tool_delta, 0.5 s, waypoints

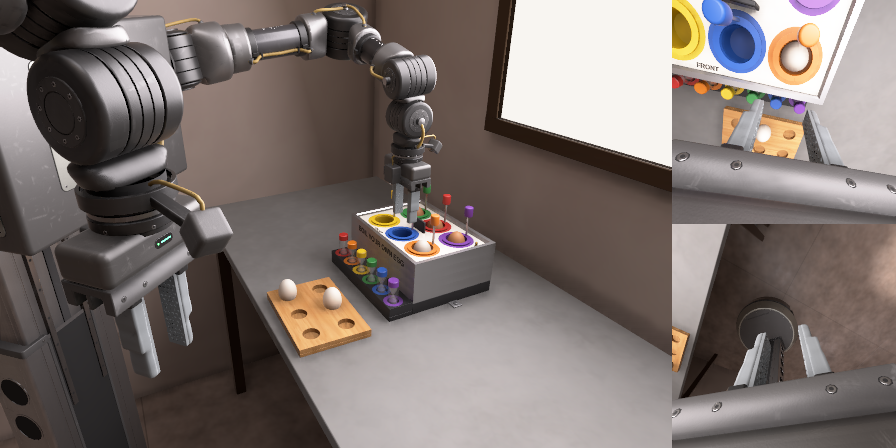R -154 273 336, 0 100 0, -39 0 -92, 33. L 142 438 973, 0 100 0, 42 0 -91, 46. Base. Camera 1459, -1 43 90, 100 2 0

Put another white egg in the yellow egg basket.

R500500500500500500500 L333482605500500500500 B500500500
